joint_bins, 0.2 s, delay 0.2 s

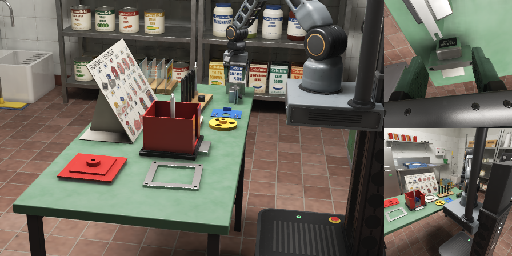R joints 42 39 107 0 34 53, 391 -298 90, 0 0 -100, 100 -8 0, 62. Torso joints 491. Base. Camera 254 1904 718, 13 -92 -37, -99 -15 2

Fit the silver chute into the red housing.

128 136 127 128 121 128 169 128 128 128 128
